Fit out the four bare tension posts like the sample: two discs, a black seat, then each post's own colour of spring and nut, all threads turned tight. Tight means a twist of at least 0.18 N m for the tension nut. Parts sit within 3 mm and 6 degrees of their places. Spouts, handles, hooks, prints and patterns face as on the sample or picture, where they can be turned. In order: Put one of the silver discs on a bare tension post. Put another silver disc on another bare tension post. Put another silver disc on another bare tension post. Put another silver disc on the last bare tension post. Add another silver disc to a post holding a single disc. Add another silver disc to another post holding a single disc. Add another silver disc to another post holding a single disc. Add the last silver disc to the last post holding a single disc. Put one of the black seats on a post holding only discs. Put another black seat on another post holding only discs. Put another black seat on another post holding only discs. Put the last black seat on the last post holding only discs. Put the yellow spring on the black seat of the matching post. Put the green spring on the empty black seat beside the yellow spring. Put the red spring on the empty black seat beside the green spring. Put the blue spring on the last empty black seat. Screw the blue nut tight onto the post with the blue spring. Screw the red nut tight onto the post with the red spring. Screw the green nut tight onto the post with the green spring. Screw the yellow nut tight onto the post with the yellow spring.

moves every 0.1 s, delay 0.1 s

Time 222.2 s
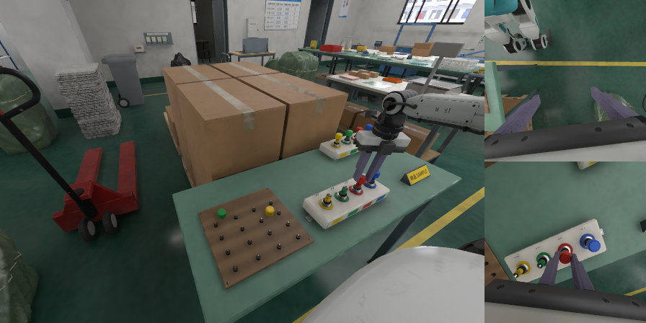C536 R602610373500600500598500481028e616528301 L380565248500600500419500441128e384509174

R500500500500554500500
R500500500500554500500
R500500500500555501500e501502499
R500500500500555501500
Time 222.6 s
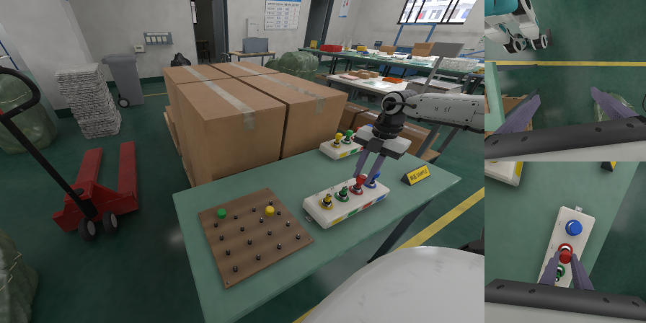C536 R602610373500600500552500415028e616527301 L380565248500600500419500441128e384509174

R500500500500554500500
R500500500500554500500
R500500500500554500500
R500500500500554500510
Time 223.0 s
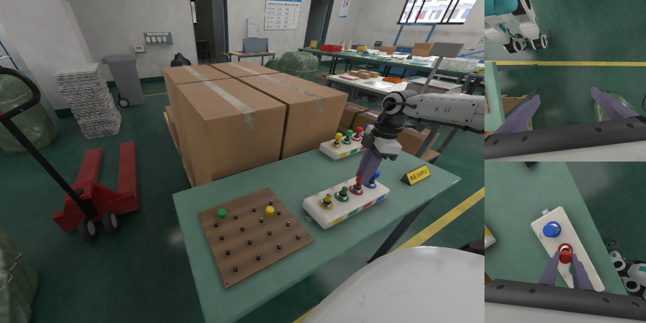C536 R602610373500600500472500404028e616527301 L380565248500600500419500441128e384509174

R500500500500555500506
R500500500500547500500
R500500500500508500500
R500500500500467500500
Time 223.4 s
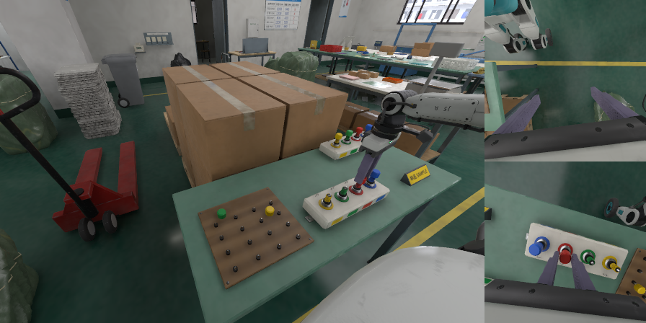C536 R602610373500600500417500444038e615526301 L380565248500600500419500441128e384509174

R500500500500449500500
R500500500500446500500
R500500500500446500500
R500500500500445500500
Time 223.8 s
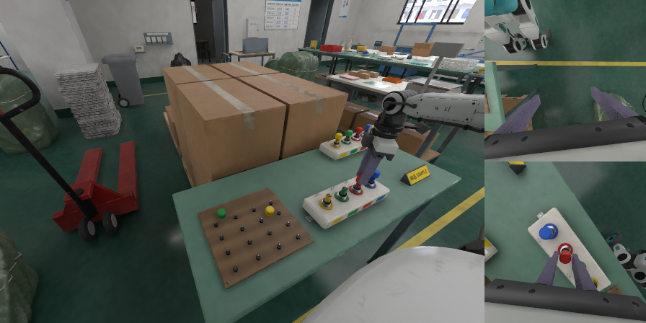C536 R602610373500600500478500402034e615527301 L380565248500600500419500441128e384509174

R500500500500445500500
R500500500500446500500
R500500500500446500500e502506498
R500500500500446500500
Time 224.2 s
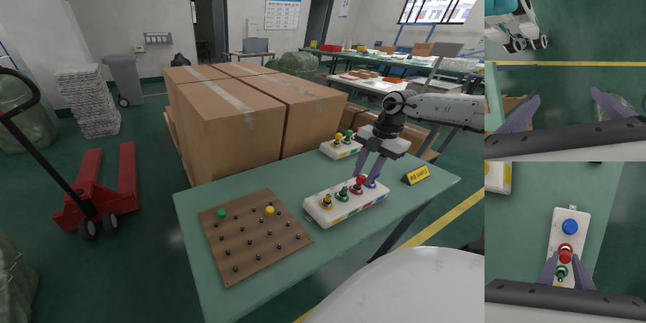C536 R602610373500600500557500418034e615527301 L380565248500600500419500441128e384509174

R500500500500446500500
R500500500500445500500
R500500500501445500500
R500501500501446500500
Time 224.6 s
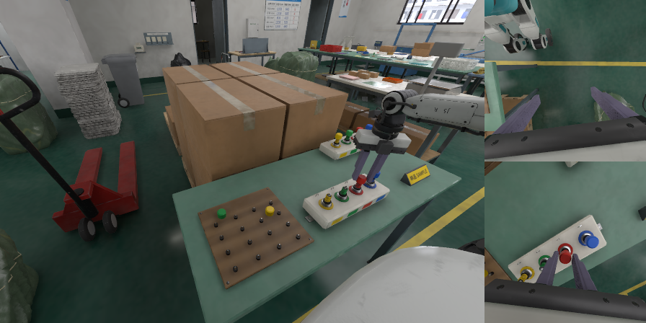C536 R602610374500600500599500488034e616529301 L380565248500600500419500441128e384509174

R500500500500446500500
R500500500500446500500
R500500500500446500500
R500500500500446500500
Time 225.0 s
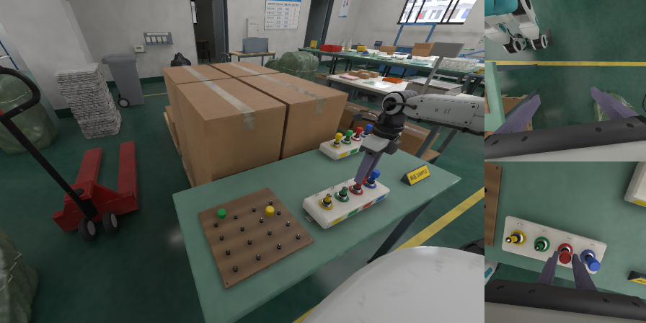C536 R602610373500600500576500565034e616529301 L380565248500600500419500441128e384509174

R500500500500445500500
R500500500500445500500
R500500500500446500500
R500500500500446500489
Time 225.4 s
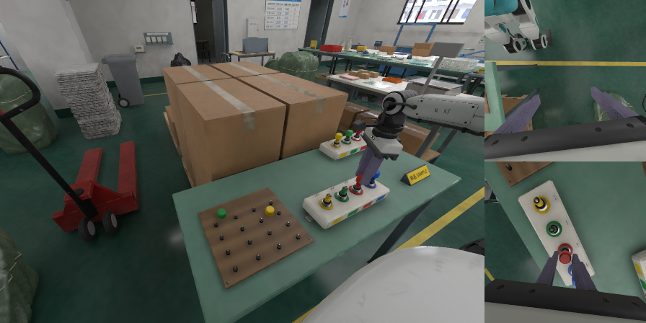C536 R602610374500600500503500600034e616529301 L380565248500600500419500441128e384509174

R500500500500446500500
R500500500500449500500
R500500500500468500500
R500500500
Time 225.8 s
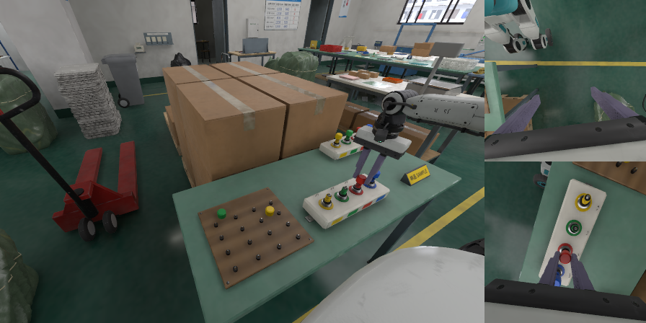C536 R602610373500600500433500574028e616530301 L380565248500600500419500441128e384509174

hold
R500500500500500500492
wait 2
R500500500500523500500
R500500500500547500500e501502499
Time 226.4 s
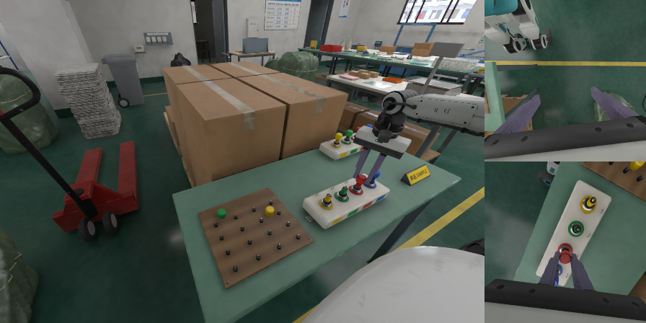C536 R602610373500600500434500575028e616530301 L380565248500600500419500441128e384509174

R500500500500554500500
R500500500500554500500
R500500500500554500500
R500500500500555500500
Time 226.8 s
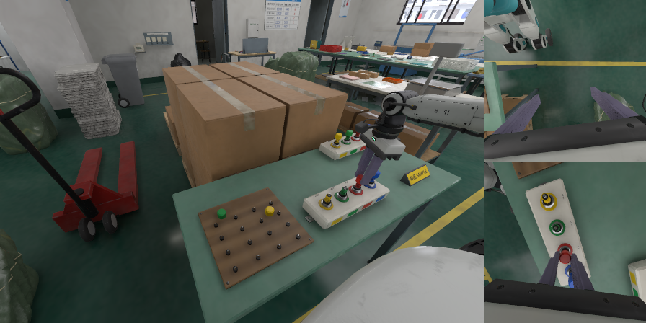C536 R602610373500600500510500600028e616530301 L380565248500600500419500441128e384510174

R500500500500555500500
R500500500500554500500
R500500500500554500500
R500500500500555500500
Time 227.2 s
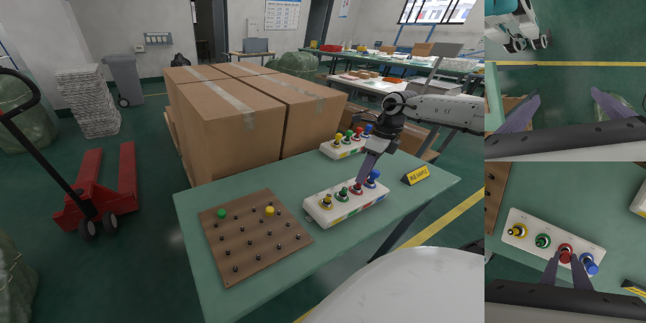C536 R602611373500600500580500560028e616529301 L380565248500600500419500441128e384510174

R500500500500555500500
R500500500500554500500
R500500500500554500500e500502501
R500500500500555500500
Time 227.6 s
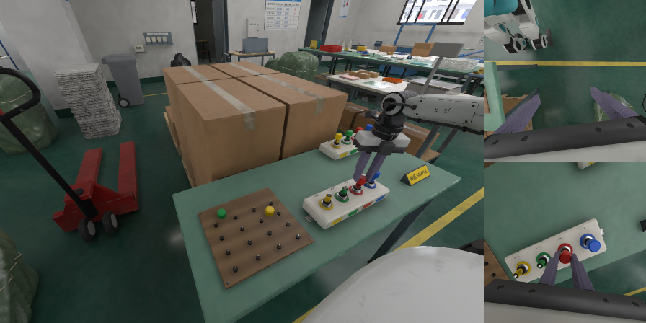C536 R602611373500600500598500481028e616528301 L380565248500600500419500441128e384510174

R500500500500555500500
R500500500500554500500
R500500500500554500500
R500500500500555501500
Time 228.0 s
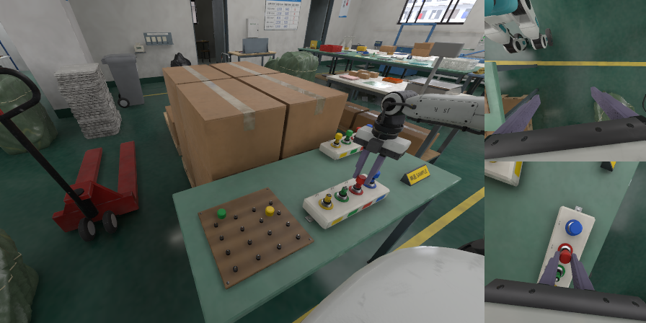C536 R602610373500600500552500415028e616528301 L380565248500600500419500441128e384509174

R500500500500555501500
R500500500500554500500
R500500500500554500500e500501501
R500500500500554500510
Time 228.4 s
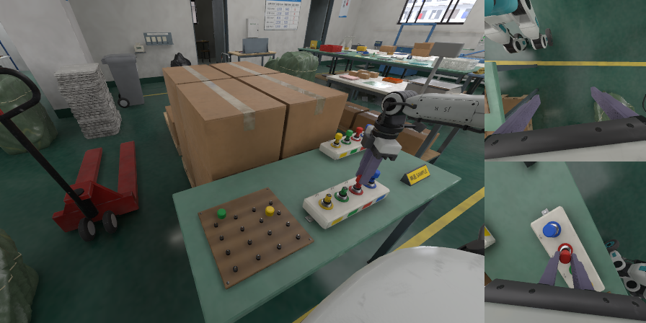C536 R602611373500600500472500404028e615527301 L380565248500600500419500441128e384509174

R500500500500554500506
R500500500500547500500
R500500500500509500500
R500500500500467500500
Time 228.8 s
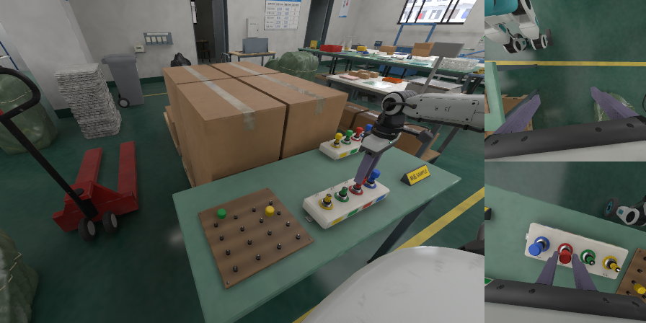C536 R602610373500600500417500444034e615526301 L380565248500600500419500441128e384509174

R501500500500449500500
R501500500500446500500
R500500500500446500500
R499500500500445500500
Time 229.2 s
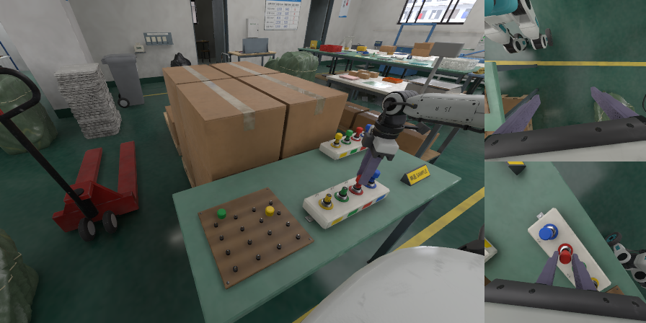C536 R602610373500600500478500403034e615527301 L380565248500600500419500442128e384509174

R500500500500445500500
R500500500500446500500
R500500500500446500500e501503499
R500500500501446500500
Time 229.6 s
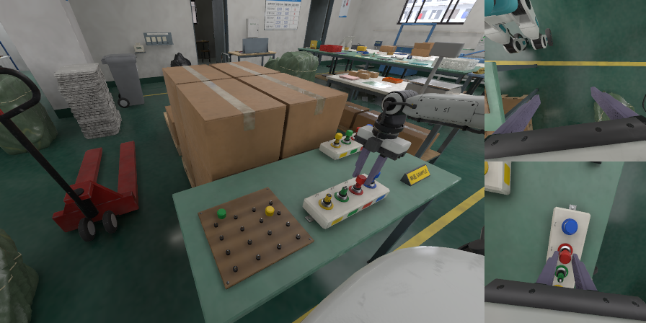C536 R602610373500600500557500418034e615528301 L380565248500600500419500441128e384509174

R500500500501446500500
R500500500500445499500
R500500500500445499500
R500500500500446500500
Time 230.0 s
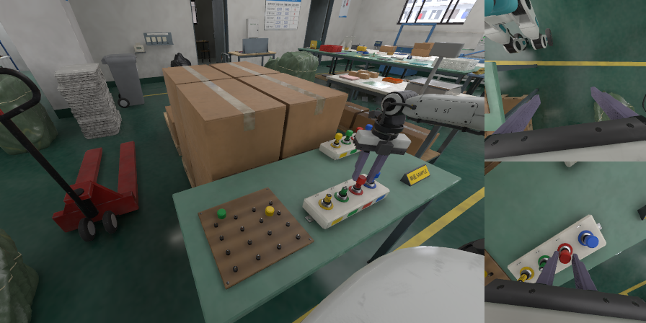C536 R602611373500600500599500487034e616528301 L380565248500600500419500441128e384510174

R500500500500446500500
R500500500500446500500
R500500500500446500500e501504500
R500500500500446500500
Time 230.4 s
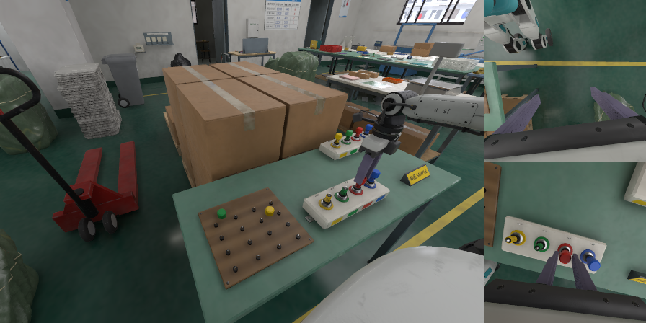C536 R602611373500600500576500564034e616529301 L380565248500600500419500441128e384510174

R500500500500445500500
R500500500500445500500
R500500500500446500500
R500500500500446500482
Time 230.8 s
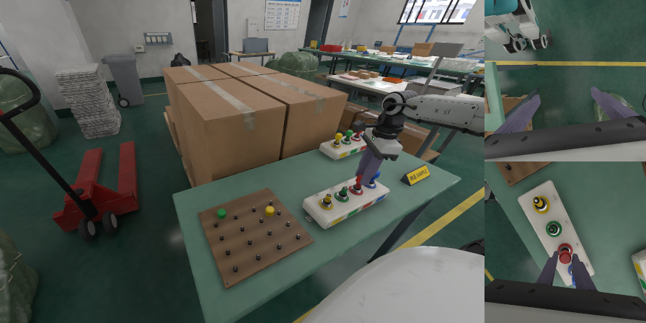C536 R602611373500600500503500600034e616529301 L380565248500600500419500441128e384510174

R500500500500446500500
R500500500500449500500
R500500500500468500500
hold
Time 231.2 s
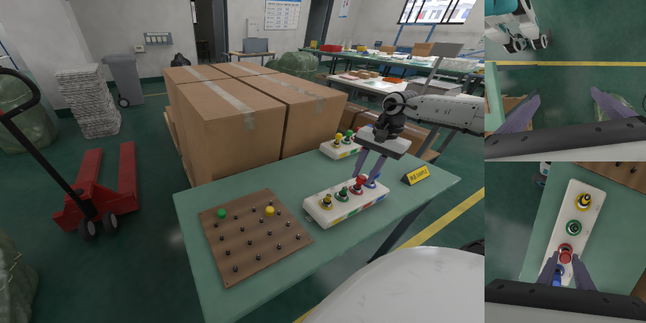C536 R602611374500600500433499575028e616530301 L380565248500600500419500441128e384510174

hold
hold
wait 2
R500500500500523500500
R500500500499546500500
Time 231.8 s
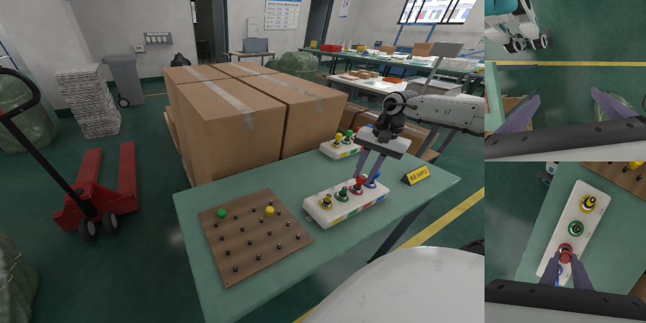C536 R602611374500600500434499575028e616530301 L380565248500600500419500441128e384510174

R500500500499554500500
R500500500500554500500e500501501
R500500500500554500500
R500500500500554500500
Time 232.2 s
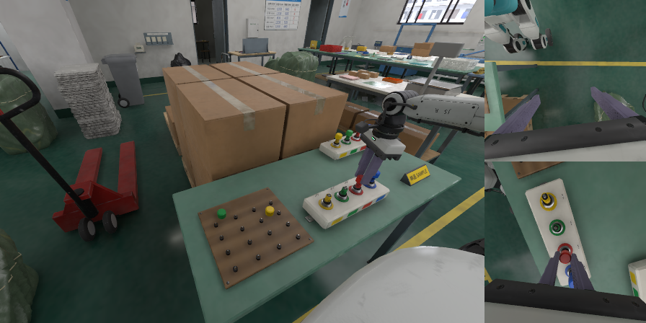C536 R602610373500600500510500600028e616529301 L380565248500600500419500441128e384509174

R500500500500555500500
R500500500499555500500
R500500500499554500500
R500500500500554500500e500501501
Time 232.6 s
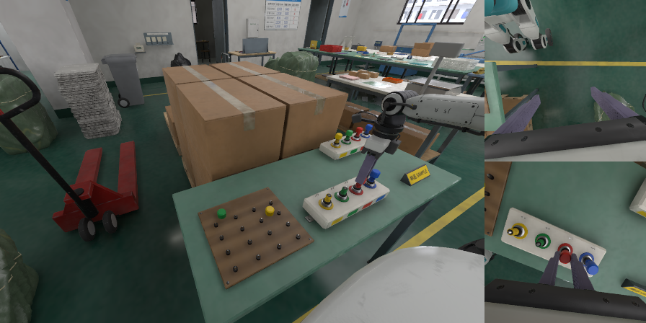C536 R602610373500600500580500560028e616529301 L380565248500600500419500441128e384509174

R500500500500555500500
R500500500500555500500
R500500500500554500500
R500500500500554500500
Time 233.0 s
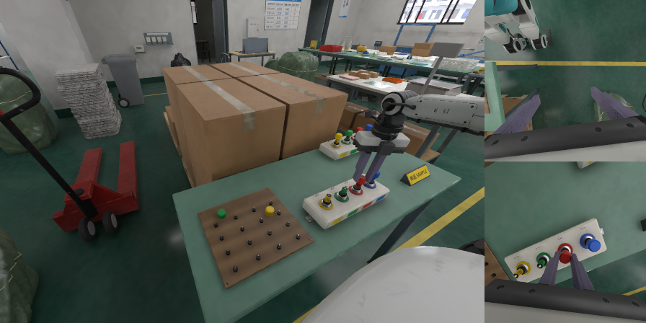C536 R602611373500600500598500481028e616529301 L380565248500600500419500442128e384509174

R500500500500555500500
R500500500500555500500
R500500500500555500500e501501498
R500500500500556500500
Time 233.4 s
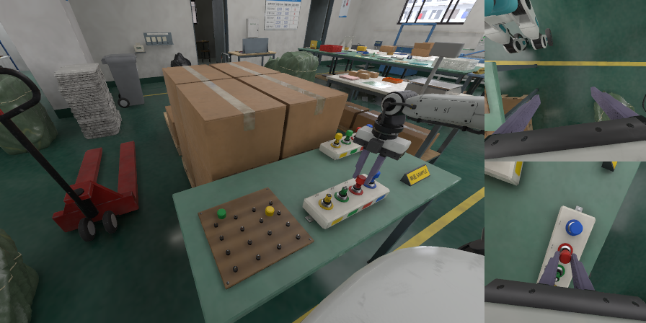C536 R602611373500600500553500415028e616528301 L380565248500600500419500441128e384510174

R500500500500556500500
R501500500500556500500
R502500500500555500500
R500500500500552500500
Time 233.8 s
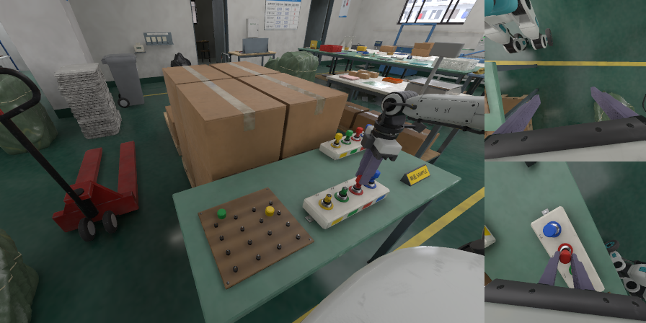C536 R602611373500600500472500404028e616528301 L380565248500600500419500441128e384510174

R500501500500533500500
R500500500500512500500
hold
hold
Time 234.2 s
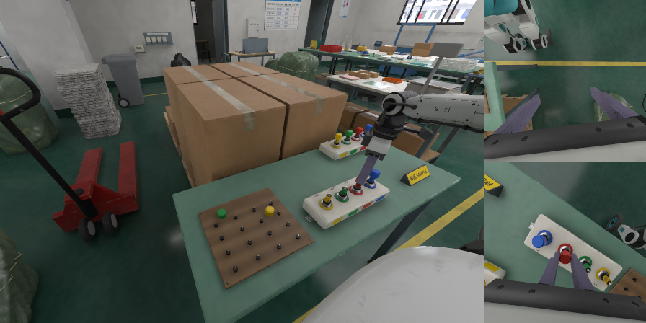C536 R602611373500600500438500422028e615527301 L380565248500600500419500441128e384510174

R500500500500513500500
R500500500500524500500
R500500500500517500500
R500500500500506500500
